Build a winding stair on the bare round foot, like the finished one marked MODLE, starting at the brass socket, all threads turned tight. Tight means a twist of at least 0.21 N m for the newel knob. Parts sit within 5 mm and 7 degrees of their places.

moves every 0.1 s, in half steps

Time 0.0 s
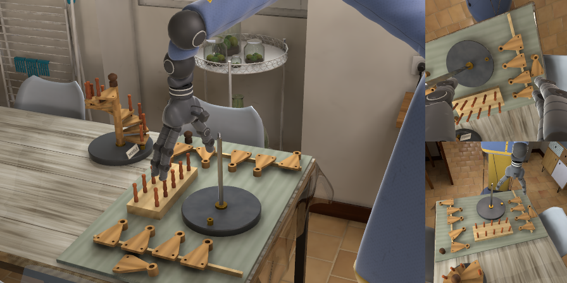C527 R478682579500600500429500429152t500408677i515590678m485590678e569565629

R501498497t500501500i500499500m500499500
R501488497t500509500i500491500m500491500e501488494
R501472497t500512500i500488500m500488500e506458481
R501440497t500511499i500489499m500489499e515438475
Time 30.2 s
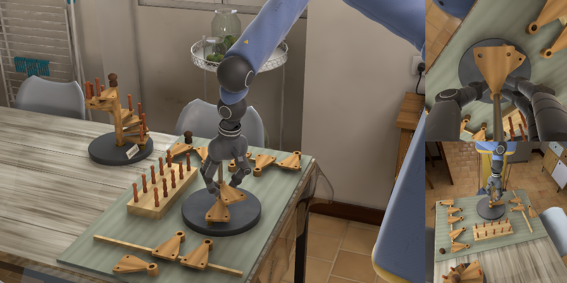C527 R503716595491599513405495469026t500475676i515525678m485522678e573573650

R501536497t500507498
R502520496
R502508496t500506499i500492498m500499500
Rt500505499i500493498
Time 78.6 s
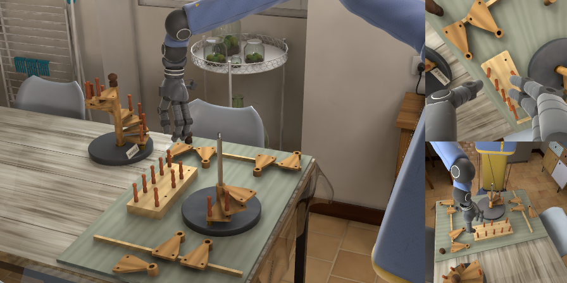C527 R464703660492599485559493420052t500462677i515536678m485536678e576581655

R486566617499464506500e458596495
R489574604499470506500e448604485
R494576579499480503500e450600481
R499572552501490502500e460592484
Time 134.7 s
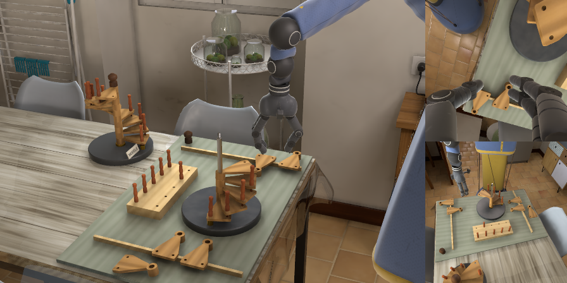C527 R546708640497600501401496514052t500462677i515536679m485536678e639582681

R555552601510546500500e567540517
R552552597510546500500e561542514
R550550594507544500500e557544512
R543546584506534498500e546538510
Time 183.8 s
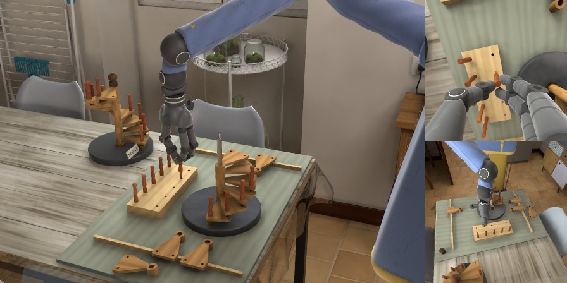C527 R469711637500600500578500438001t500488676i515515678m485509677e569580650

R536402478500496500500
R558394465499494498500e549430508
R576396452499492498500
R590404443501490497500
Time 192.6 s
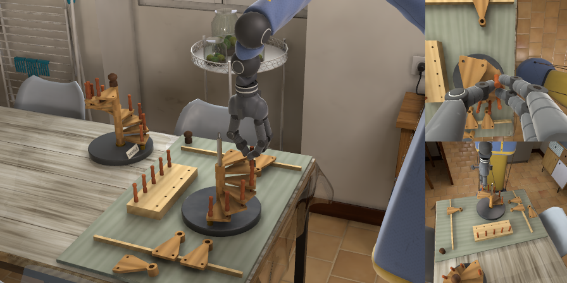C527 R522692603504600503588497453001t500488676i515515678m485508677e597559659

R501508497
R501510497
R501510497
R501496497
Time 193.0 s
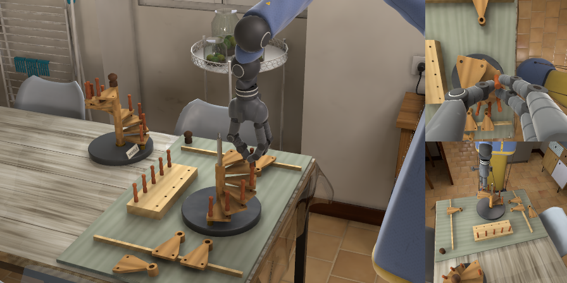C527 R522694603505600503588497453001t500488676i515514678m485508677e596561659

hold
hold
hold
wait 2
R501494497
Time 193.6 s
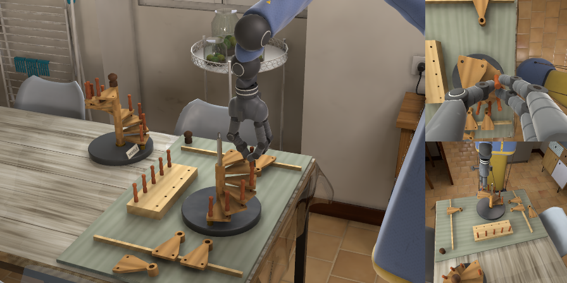C527 R522693603504600503588497453001t500488676i515514678m485508677e596560659

R501492497
R501492497
hold
hold
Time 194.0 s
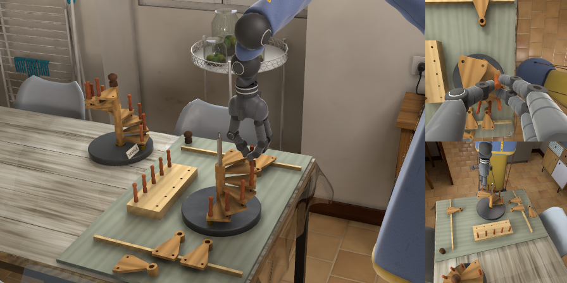C527 R522692603504600503588498453001t500488676i515514678m485508677e597560659

hold
hold
R501500497
R501504497499500498500
R500508500
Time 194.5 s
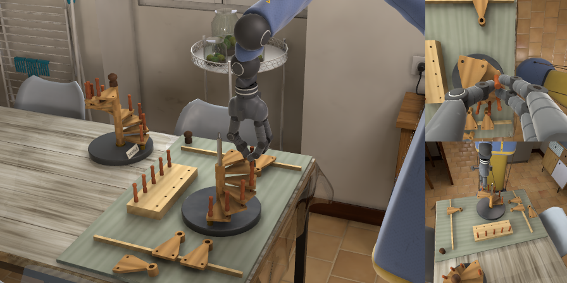C527 R522693603505600502588497453001t500488676i515514678m485508677e596560659

R500510500
R501508497
R501498497
hold
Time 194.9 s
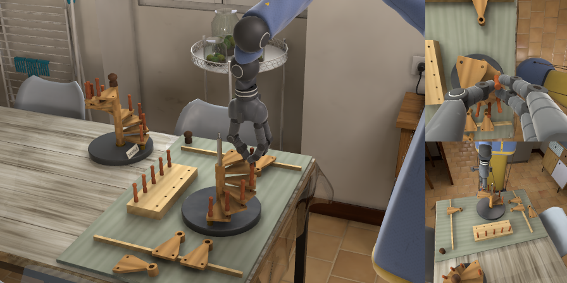C527 R522694603505600502588496453001t500488676i515514678m485508677e596562660

hold
hold
hold
hold
R501496497
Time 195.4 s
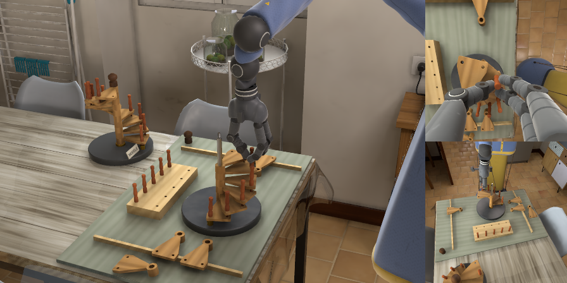C527 R522694603505600502588496453001t500488676i515514678m485508677e596561660

R501488497
R501480497
R501476497
R501474497
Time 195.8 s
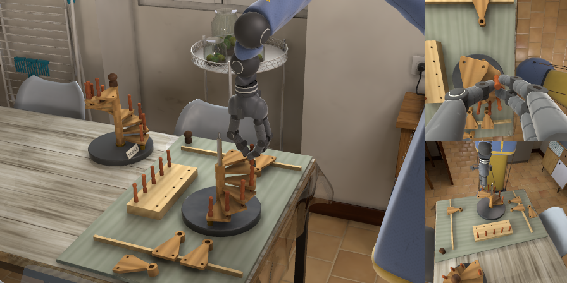C527 R522692603505600502588497453001t500488676i515514678m485508677e597560660

R501474497
R499474496
R497478492
R495482489501500497500
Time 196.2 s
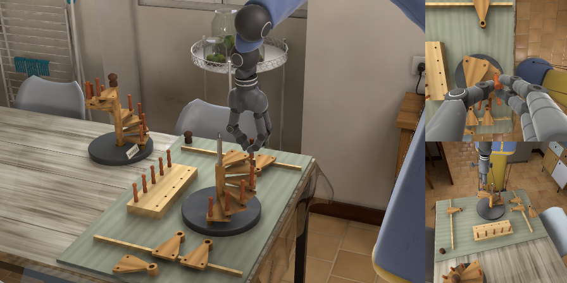C527 R522686603505600502588497453001t500488676i515514678m485508677e599557659

R496490491
R498494494
hold
hold
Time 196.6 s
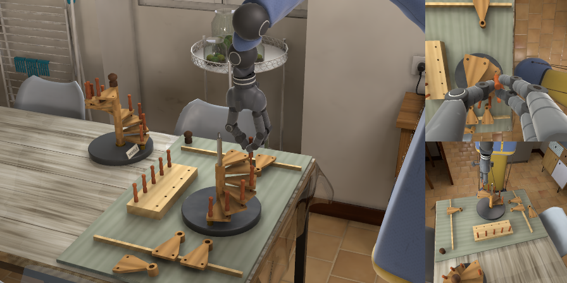C527 R521685602506600502588496453001t500488676i515514678m485508677e597556658

R501498497
hold
hold
R501500497
R502504499
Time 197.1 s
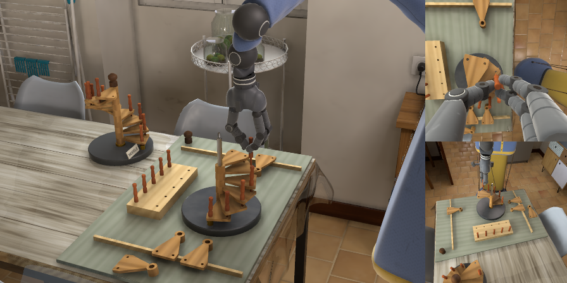C527 R521685602506600502588496453001t500488676i515514678m485508677e597557658

R503508501
R504508502499500503500
R504508502
R503508501
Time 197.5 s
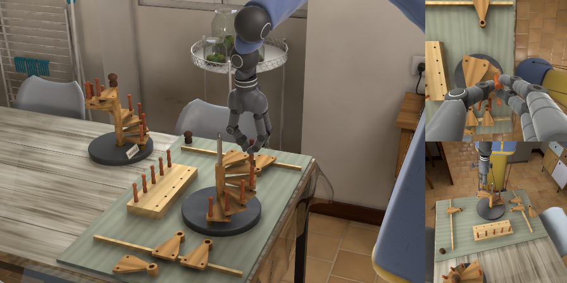C527 R522688603505600502588496453001t500488676i515514678m485508677e598558659

R502510499
R499510498
R501510497e497506502
R501510497e499504503
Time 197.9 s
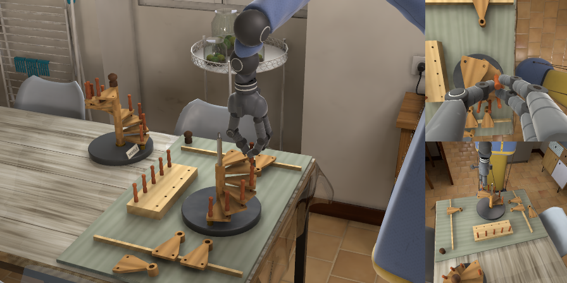C527 R522690603505600502588496453001t500488676i515514678m485508677e597560660

R501508497
R501508497
R501508497
R501510497
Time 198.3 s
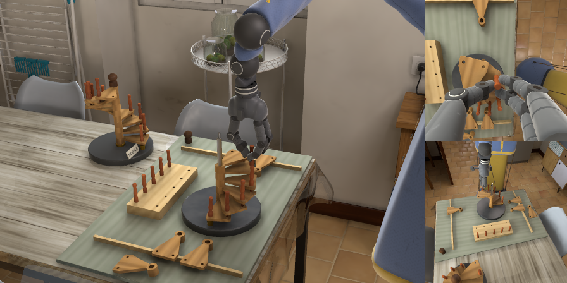C527 R522693603505600502588496453001t500488676i515514678m485508677e597561660

R501510497
R501510497
R499510496
R499508496
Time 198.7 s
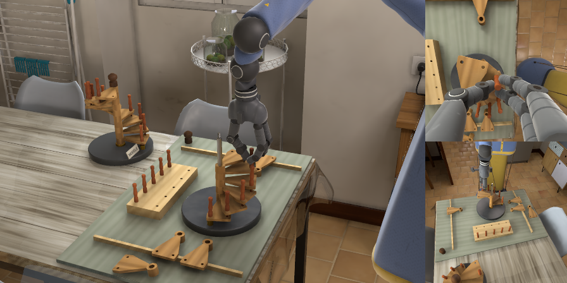C527 R522695603505600502588496453001t500488676i515514678m485508677e596562660

R501494497
R502490499
hold
hold
hold
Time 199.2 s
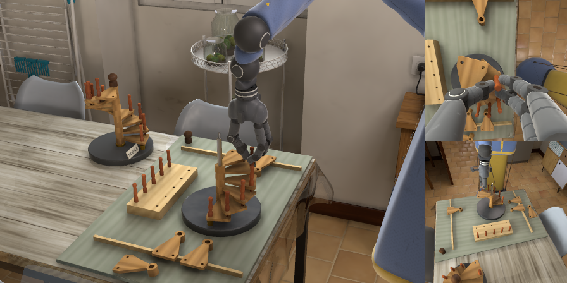C527 R522695603505600502588496453001t500488676i515514678m485508677e596562660

hold
R501492497
R501490497
R501490497
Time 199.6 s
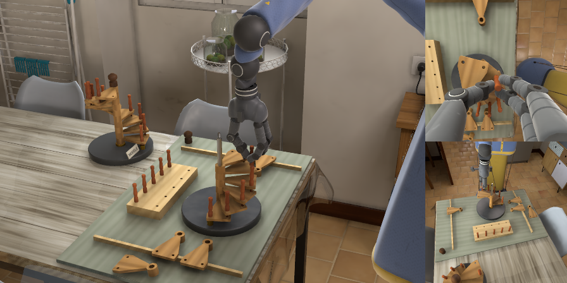C527 R522694603505600502588496453001t500488676i515514678m485508677e596562660

hold
hold
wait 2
R501500497497500499500
R501502502490500500500
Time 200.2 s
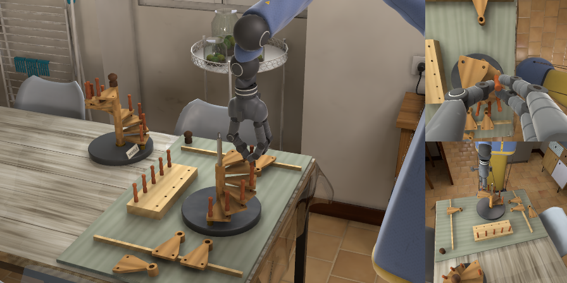C527 R522694603505600500588496453001t500488676i515514678m485508677e597562660

R501504504490500500500
hold
R499500496497500499500
R500502493
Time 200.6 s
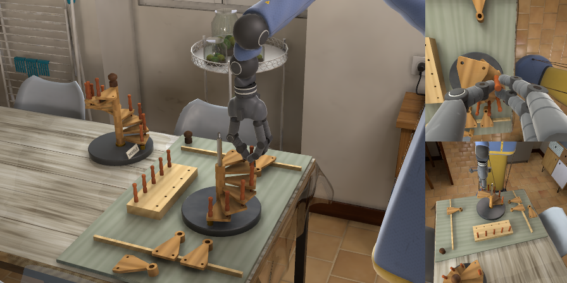C527 R522694604505600496588493453001t500488676i515514678m485508677e599564663

R501506494
R501508497
R501506497503500501500
R502496499500500500500
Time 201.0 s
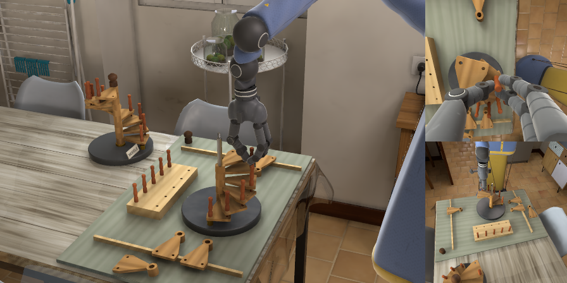C527 R522696604506600497588493453001t500488676i515514678m485508677e599565663

R501494497
hold
hold
hold
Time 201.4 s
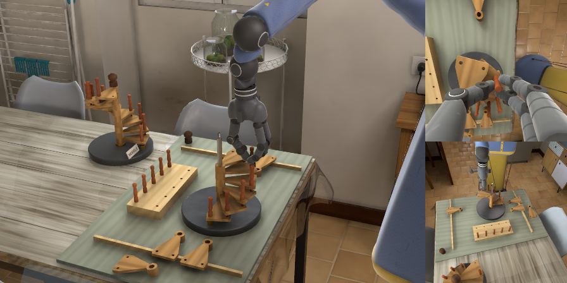C527 R522696604506600496588493453001t500488676i515514678m485508677e599566663

hold
R500490500
R500482500
R501474497
R502472496
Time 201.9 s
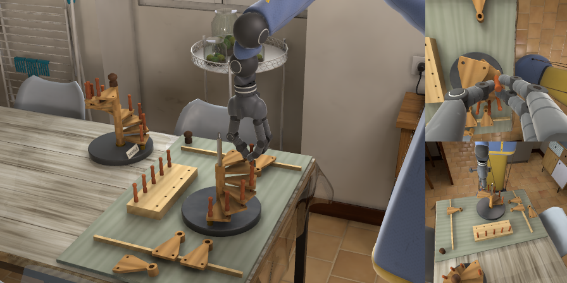C527 R522693604505600496588493453001t500488676i515514678m485508677e600564663

R502472496503500501500
R499474496
R498478489507500500500
R495484486509500499500
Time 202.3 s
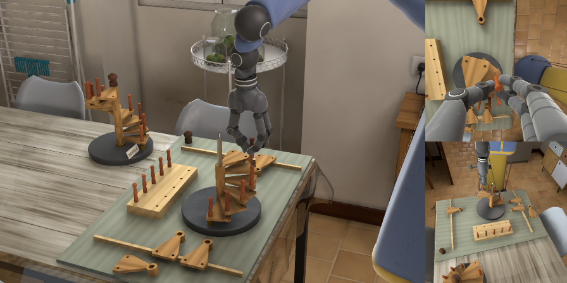C527 R522688604505600497588494453001t500488676i515514678m485508677e600561662

R497492488509500499500
hold
R502498496
hold
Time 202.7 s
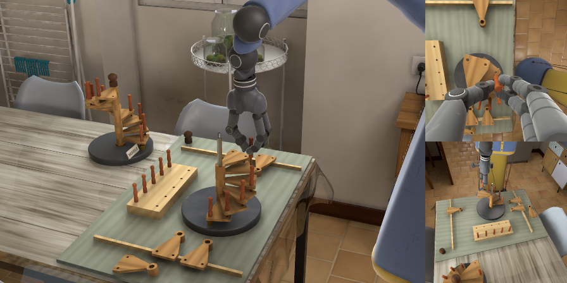C527 R522687603506600502588496453001t500488676i515514678m485508677e598559659

hold
hold
hold
hold
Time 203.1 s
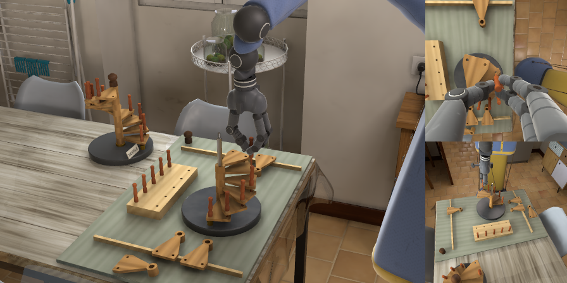C527 R522687602506600502588496453001t500488676i515514678m485508677e598559659

hold
R500502500498500501500
R501506502
R502508503497500499500
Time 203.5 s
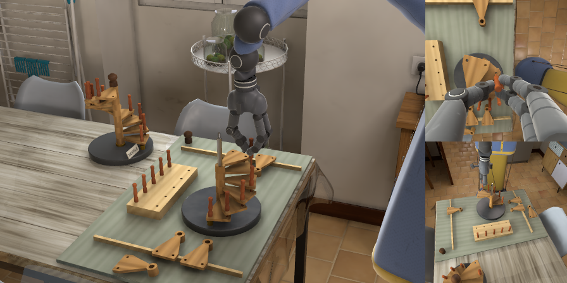C527 R522688603505600501588496453001t500488676i515514678m485508677e598560660

R501508502
R501508502498500501500
R502508499
R502510499e503504505
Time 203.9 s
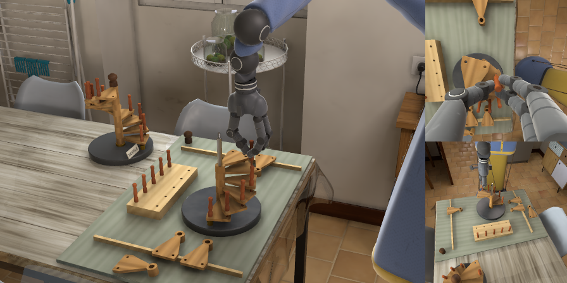C527 R522691604505600499588495453001t500488676i515514678m485508677e599562662

R501510497
R501510497
R501510497
R501508497
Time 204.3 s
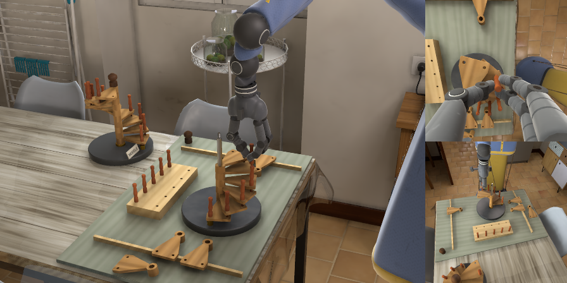C527 R522693604505600499588495453001t500488676i515514678m485508677e598562661

R501508497
R499510496
R499510496
R499510496
